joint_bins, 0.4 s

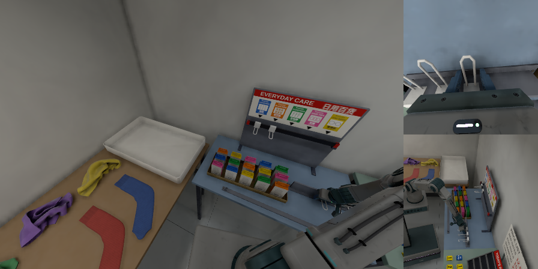R joints 59 56 11 101 20 10 -59, 460 -412 25, 33 -8 -94, 24 97 0, 42. Torso joints 559. Base. Camera 5 166 817, 72 14 -68, 20 -98 0

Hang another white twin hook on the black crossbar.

131 129 131 128 128 127 127 4 128 128 128 128
